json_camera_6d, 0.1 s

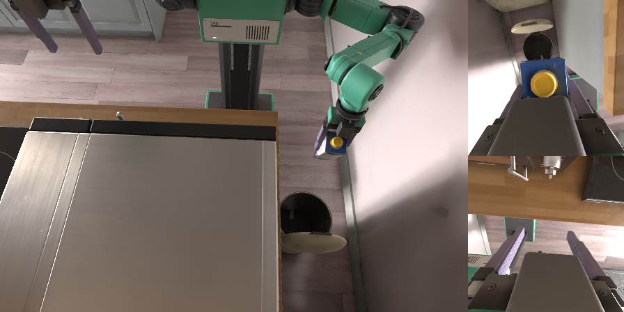R -315 -216 565, 0 41 91, -100 -5 2, 80. L 263 -23 788, -3 55 84, -99 -13 5, 55. Camera 1632, 0 -41 -91
{"right": {"position": [-0.315, -0.216, 0.565], "rotation": [-0.052, 0.911, -0.409, -0.999, -0.048, 0.021], "gripper": 0.080}, "left": {"position": [0.263, -0.023, 0.788], "rotation": [-0.139, 0.826, -0.547, -0.990, -0.131, 0.054], "gripper": 0.055}}

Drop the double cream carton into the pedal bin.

{"right": {"position": [-0.315, -0.216, 0.565], "rotation": [-0.052, 0.911, -0.410, -0.999, -0.048, 0.021], "gripper": 0.080}, "left": {"position": [0.271, 0.008, 0.835], "rotation": [-0.071, 0.829, -0.555, -0.997, -0.064, 0.031], "gripper": 0.052}}
